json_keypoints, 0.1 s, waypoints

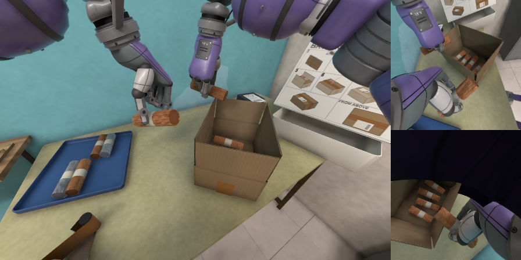R 579 -133 251, 51 -25 -82, -60 57 -55, 11, tips 16 32 124, 14 71 125, 6 45 63, -10 43 56. L 445 30 243, -37 20 -91, -61 69 40, 12, tips 14 -30 124, 14 -69 125, 7 -44 63, -10 -43 56. Base. Camera 192 -15 392, 78 -15 -60, -19 -98 0
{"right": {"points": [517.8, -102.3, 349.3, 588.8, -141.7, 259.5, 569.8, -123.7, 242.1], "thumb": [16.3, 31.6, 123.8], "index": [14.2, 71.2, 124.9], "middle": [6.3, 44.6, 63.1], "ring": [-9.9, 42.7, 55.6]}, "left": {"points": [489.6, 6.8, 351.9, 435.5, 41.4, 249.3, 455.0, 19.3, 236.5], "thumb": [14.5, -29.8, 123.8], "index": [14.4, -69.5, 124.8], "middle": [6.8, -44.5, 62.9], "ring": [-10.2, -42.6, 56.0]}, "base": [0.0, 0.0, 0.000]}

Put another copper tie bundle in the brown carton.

{"right": {"points": [498.3, -153.2, 352.8, 569.9, -186.7, 262.0, 556.6, -177.4, 250.3], "thumb": [19.1, 65.5, 107.9], "index": [20.5, 35.8, 110.8], "middle": [6.3, 44.1, 63.1], "ring": [-9.8, 42.4, 55.9]}, "left": {"points": [523.6, -31.4, 357.1, 464.8, 0.1, 256.9, 479.2, -10.0, 247.3], "thumb": [19.3, -64.1, 108.2], "index": [21.0, -34.7, 110.0], "middle": [6.8, -44.5, 62.8], "ring": [-10.1, -41.7, 56.5]}, "base": [0.5, 0.5, 0.000]}
